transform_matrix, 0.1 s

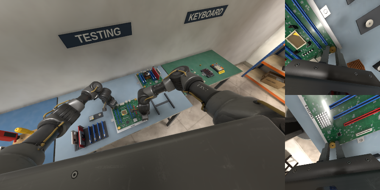R 390 -81 42, 0 -1 -100, 100 2 0, 19. L 536 169 43, 0 0 -100, 55 83 0, 20. Base. Camera 119 -14 813, 53 -11 -84, -20 -98 0
right matrix: -0.015 1.000 0.000 0.390 1.000 0.015 -0.005 -0.081 -0.005 0.000 -1.000 0.042; gripper: 0.019
left matrix: -0.833 0.553 -0.003 0.536 0.553 0.833 -0.002 0.169 0.001 -0.003 -1.000 0.043; gripper: 0.020
base: 0.000 0.000 0.000

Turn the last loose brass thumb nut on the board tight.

right matrix: 0.282 0.959 0.001 0.390 0.959 -0.282 0.003 -0.081 0.003 0.000 -1.000 0.044; gripper: 0.000
left matrix: -0.655 0.756 0.005 0.537 0.756 0.655 -0.004 0.169 -0.006 0.001 -1.000 0.043; gripper: 0.000
